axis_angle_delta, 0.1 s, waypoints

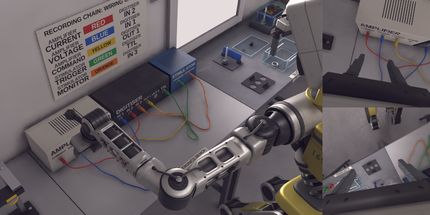R 340 -150 1088, 0 0 -100, 0 100 0, 110. L 364 644 943, 42 13 -90, 27 -96 -1, 60. Base. Camera -405 785 1821, 64 -35 -69, -48 -88 0

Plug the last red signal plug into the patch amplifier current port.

right position: 0.0 0.0 0.0; rotation: 0.16 -0.98 0.08 0.1
left position: -2.1 -2.6 2.3; rotation: 0.12 -0.99 0.07 2.3; gripper: 10.9
base: 0.0 0.0 0.0
